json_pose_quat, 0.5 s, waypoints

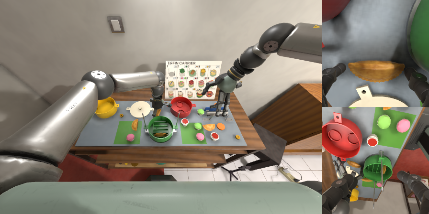R 505 -245 283, -3 38 -92, -97 -24 -6, 70, tips 0 -45 145, 23 102 129, 0 43 147, -23 103 129. L 599 19 33, 0 0 -100, -92 40 0, 95, tips 0 57 145, 23 -101 130, 0 -56 147, -23 -102 130. Base. Head 0 52. Camera 131 -3 700, 61 0 -79, 0 -100 0
{"right": {"position": [0.505, -0.245, 0.283], "rotation": [0.143, -0.778, 0.598, 0.132], "gripper": 0.070, "thumb": [0.000, -0.045, 0.145], "index": [0.023, 0.102, 0.129], "middle": [0.000, 0.043, 0.147], "ring": [-0.023, 0.103, 0.129]}, "left": {"position": [0.599, 0.019, 0.033], "rotation": [0.001, -0.549, 0.836, 0.001], "gripper": 0.095, "thumb": [0.000, 0.057, 0.145], "index": [0.023, -0.101, 0.130], "middle": [0.000, -0.056, 0.147], "ring": [-0.023, -0.102, 0.130]}, "base": [0.000, 0.000, 0.000], "head": [-0.001, 0.907]}

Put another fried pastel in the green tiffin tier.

{"right": {"gripper": 0.069, "thumb": [0.000, -0.044, 0.145]}, "left": {"position": [0.598, 0.019, 0.027], "rotation": [0.002, -0.549, 0.836, 0.001], "gripper": 0.086, "thumb": [0.000, 0.051, 0.145], "index": [0.023, -0.103, 0.129], "middle": [0.000, -0.051, 0.146], "ring": [-0.023, -0.104, 0.129]}, "head": [0.001, 0.907]}
